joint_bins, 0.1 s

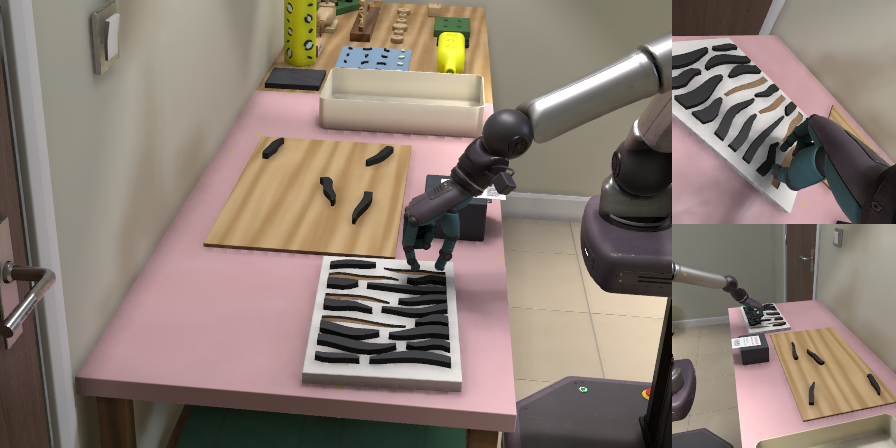R joints -98 36 -67 100 26 32 14, 441 362 50, 0 0 -100, 97 22 0, 11, tips 15 29 125, 15 67 125, 6 44 74, -10 41 66, -22 39 59. Torso joints 467. Base. Camera 428 1778 774, 10 -90 -42, -99 -12 2

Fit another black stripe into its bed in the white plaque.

134 123 126 130 128 129 122 38 128 128 128 129 126 128 128 128 128 128 128 128 128 128 128 128 128 128 128
